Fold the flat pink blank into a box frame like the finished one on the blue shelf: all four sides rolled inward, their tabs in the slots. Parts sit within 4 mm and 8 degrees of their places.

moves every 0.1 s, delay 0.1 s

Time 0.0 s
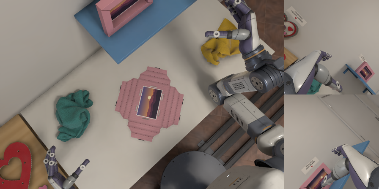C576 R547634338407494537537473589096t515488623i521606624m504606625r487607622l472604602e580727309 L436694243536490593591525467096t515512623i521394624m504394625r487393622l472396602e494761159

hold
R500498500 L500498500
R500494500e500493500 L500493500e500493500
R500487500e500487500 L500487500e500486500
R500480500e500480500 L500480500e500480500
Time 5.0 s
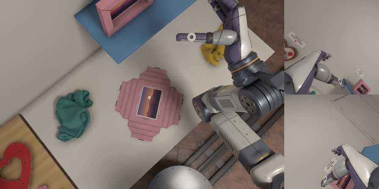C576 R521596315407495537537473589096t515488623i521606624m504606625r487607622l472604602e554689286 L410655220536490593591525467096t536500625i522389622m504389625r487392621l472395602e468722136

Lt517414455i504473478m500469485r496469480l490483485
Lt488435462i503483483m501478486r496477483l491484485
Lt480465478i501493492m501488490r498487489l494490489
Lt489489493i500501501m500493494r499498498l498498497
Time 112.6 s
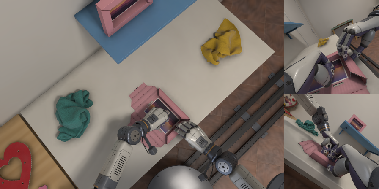C576 R536748269455579541441439553015t515535623i521565626m504566625r487562621l473561610e628707180 L523752281541591507436534431000t521456580i517453624m506456574r490460566l477461560e455699191

R497505504498500497500t500499500m500498499
R497506505498499497500t500501500 Li498491502
R497507505497499498500t500501500
R498508504497500498500t500504499e493504500
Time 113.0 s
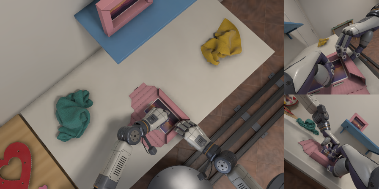C576 R536748269457581539439442554016t515534623i521564626m504566625r487562621l473561610e624708177 L523752281541591507436534431000t521456580i517452625m506456574r490460566l477461560e455699191

R498510503497500498500t500503499m500498500e494504501 Li498490503
R498513504498500498500e498504504
R498516504498500498500e502504507 Li498491502
R499517503i500496499e503503508
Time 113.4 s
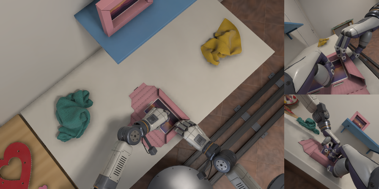C576 R536749269458582538439443555016t515534623i521564626m504566625r487562621l473561610e622709177 L523752281541591507436534431000t521456580i517451625m506456574r490460566l477461560e455699191

R499517503e502503506 Li499494502
R499513503499499500500r500500501e506501506 Li499493502
R501507501501499503500e515498510 Li499493502
R502501500504499506500e529494520 Li499495501
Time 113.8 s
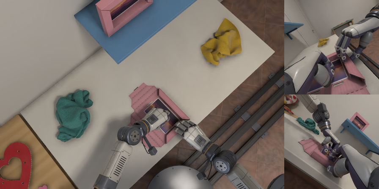C576 R536749269457581540439442554016t515534623i521565626m504566625r487562621l473561610e624709179 L523752281541591507436534431000t521456580i517451625m506456574r490460566l477461560e455699191

R503497499507500510500t500502500r500499500 Li499494502
R503496498508500510500t500503500i500494498m501496499r500498499 Li498493502
Li498493502
Rt500494502i500503501m500500501r500503500l500505500
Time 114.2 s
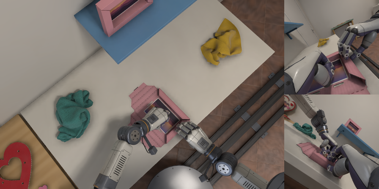C576 R537747269448572547447430548011t515536623i521560624m504563625r487561621l473561610e638706189 L523752282541591507436534431000t521456580i517453624m506456574r490460566l477461560e455699191

Rt499492502m500501500 Li498491502
Rt499492502
Rt500498500
Re497500495
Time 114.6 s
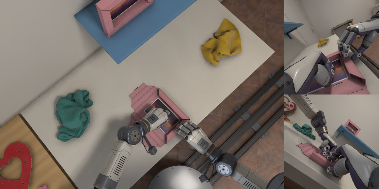C576 R536747268448571547447430547020t515528625i521563625m504564625r487564622l473566610e639705191 L523752282541591507436534431000t521456580i517453624m506456574r490460566l477461560e455699191

R500501502t500502499e494500492
Rt500501500e493501491
hold
Re495501493
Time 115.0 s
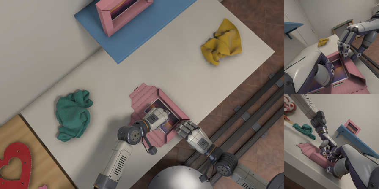C576 R536747269448571547447430547019t515530624i521563625m504564625r487565622l473566610e637705189 L523752282541591507436534431000t521456580i517453624m506456574r490460566l477461560e455699191

Li498491503
Re494501492
Li498490503
Re494501493 Li498492502
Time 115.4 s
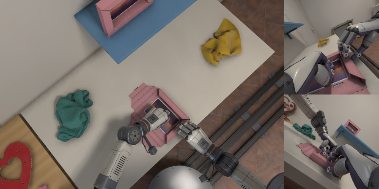C576 R536747269448571547447430547019t515530625i521563625m504564625r487565622l473566610e636706187 L523752282541591507436534431000t521456580i517452624m506456574r490460566l477461560e455699191

hold
Rt500498500i500503500m500502501r500502500l500502500e494500494 Li498491502
R498500502496501496500t500496500i500505500m500504501r500504500l500505500 L501511500i498490503
R495498503491503491500t500496500m500504500 L501508500i498489503
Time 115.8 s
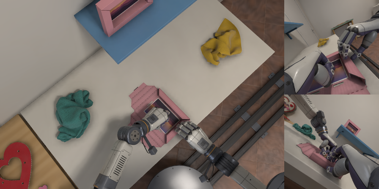C576 R536747269448572547447430548021t515529625i521565625m504565625r487566622l473568610e634706184 L523752282541591507436534431000t521456580i517453624m506456574r490460566l477461560e455699191

R492497504487504487500e501508514 L501505500i498490503
R492497504486504486500e500512521 L501502500i498492502
R493496504486504486500e498515527 L501499500i498492502
R493496503486504486500t500498500i500501500m500501500r500502500l500501500e494518532 L501496500i499498500
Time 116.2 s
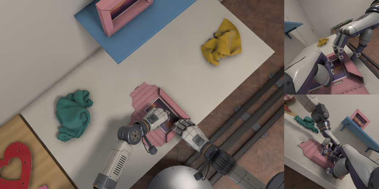C576 R534746269464586536439449561028t515526625i521568625m504568625r487569622l473571610e633709188 L523752281540591506436533431000t521456580i516446626m506456574r490460566l477461560e455699191

R494499502487503486500t500496500i500504500m500504500r500504500l500504500e492518537 L497488496i500504499
R495503503487502487500t500498500i500501500m500502500r500502500l500501500e489518536 L491479491i501508498
R497507503488500488500t500494500i500506500m500506500r500505500l500505500e487515530 L483474480i501507498
R498508502490500490500e488512523 L476472468500499500500
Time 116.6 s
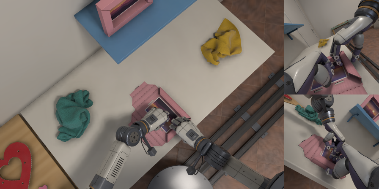C576 R533747270481596520435472571033t515523625i521571625m504571625r487572622l473574610e630716201 L521746279540591506436533430000t521456580i517449625m506456574r490460566l477461560e451697190

R499507500494500494500i500504500e492507513 L474475458
R500505499 L475478453e465484457
R500504499 L484486464i500501500e477488468
L493493482
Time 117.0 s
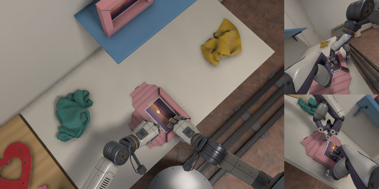C576 R532749270488598513433482572042t514518625i521575625m504576625r487575622l473577610e627719208 L511737263540591507437533430000t521456580i517452624m506456574r490460566l477461560e437690176

R500501501 Li500500501
Rt501504500i500497500m500498500r500498500
Rt501512500i500488500m500488500r500488500l500490500
Rr500489500
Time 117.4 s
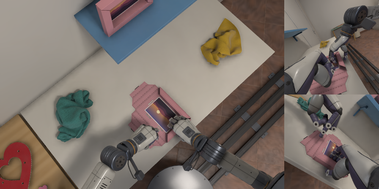C576 R533750270488598513433482572038t515520625i521573626m504574625r487574622l473577610e627719207 L510736261540591506437533430000t521456580i517453624m506456574r490460566l477461560e435688172

Rt500505499i500498500m500499500r500495500l500493499
Rt500509497i500497498m500501499r500498499l500496499
Rt501513496i500495498m500499499l500497500
Rt500511497
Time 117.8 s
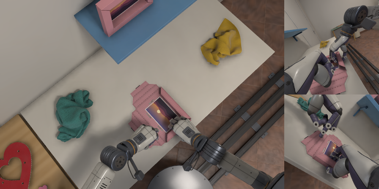C576 R532749270488598513433482572024t516528624i521567625m504568625r487567622l473567609e627719207 L510736261540591506437533430000t521456580i517453624m506456574r490460566l477461560e435688172

R502500501500497500500t500509498 L499500497
R504500502500494500500 L498500495
R506500504500492500500 L498500493
R507501504500490500500 L499499494
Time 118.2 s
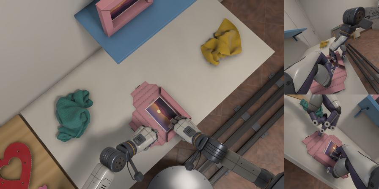C576 R533749271487598513429482568023t516529624i521567625m504567625r487566621l473565609e629718210 L510736260540591506437533430000t521456580i517453624m506456574r490460566l477461560e434688171

R507501505500489500500 L499499494
R507501505500489500500 L499499494
R507500506500490500500 L500500495
R507500506500489500500 L502501497
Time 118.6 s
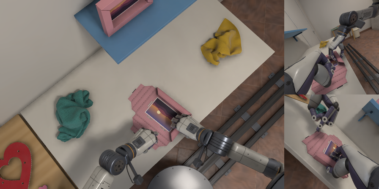C576 R536750272486598511420482558023t516529624i521567625m504567625r487566621l473565609e638713220 L509735257540591506437533430000t521456580i517453624m506456574r490460566l477461560e433688169

R506500506499489500500 L505501498
R506501506499489500500 L506501499
R505500506500489500500 L506501499
R505500506500489500500 L506501499
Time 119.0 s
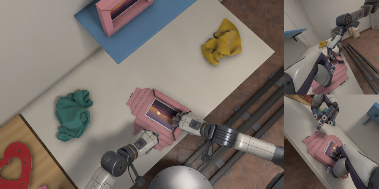C576 R538750275484598508412483545023t516529624i521567625m504567625r487566621l473565609e645706233 L511736257540591506437533430000t521456580i517453624m506456574r490460566l477461560e433688169

R505500506500490500500 L506501499
R505500507500490500500 L506501500
R505501507500489500500 L506501500
R504501507500489500500 L506501500
